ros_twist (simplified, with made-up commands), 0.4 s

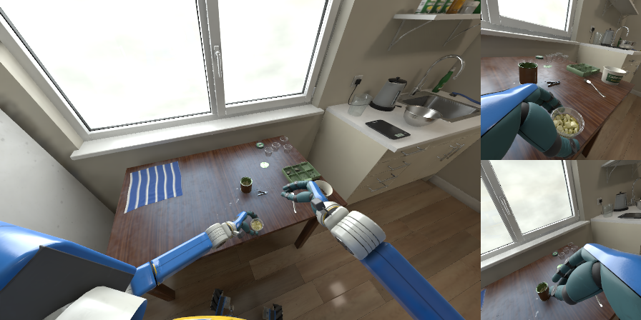R 472 -69 341, 28 77 -57, 94 -34 0, 6, tips 15 36 125, 21 57 126, 4 57 126. L 479 14 41, 10 -75 -66, -99 -14 0, 53, tips 15 -13 124, 21 -82 126, 4 -80 125. Base. Head 12 43. Camera 134 16 781, 71 15 -68, 20 -98 0

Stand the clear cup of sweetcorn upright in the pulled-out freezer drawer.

right_twist: {linear: {x: 0.000, y: 0.000, z: 0.000}, angular: {x: 0.00, y: 0.00, z: 0.00}}
right_gripper: {position: 0.006}
right_thumb: {thumb_x: 0.000, thumb_y: 0.000, thumb_z: 0.000}
right_index: {index_x: 0.000, index_y: 0.000, index_z: 0.000}
right_middle: {middle_x: 0.000, middle_y: 0.000, middle_z: 0.000}
left_twist: {linear: {x: 0.000, y: 0.000, z: 0.000}, angular: {x: 0.00, y: 0.00, z: 0.00}}
left_gripper: {position: 0.042}
left_thumb: {thumb_x: 0.000, thumb_y: -0.004, thumb_z: 0.000}
left_index: {index_x: 0.000, index_y: 0.012, index_z: 0.000}
left_middle: {middle_x: 0.000, middle_y: 0.011, middle_z: 0.000}
cmd_vel: {linear: {x: 0.000, y: 0.000}, angular: {z: 0.000}}
head: {pan: 0.00, tilt: 0.00}
